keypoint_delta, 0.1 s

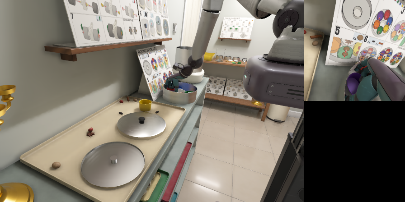R 122 356 947, -14 99 -10, -57 0 82, 49, tips 15 3 124, 15 91 126, 6 43 71, -10 40 62, -22 39 56. Base. Camera 400, 2 40 92, 100 -4 0

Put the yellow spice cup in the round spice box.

R500485500502501496497501503i500501500m500500502r500500502l500500502 B500500500
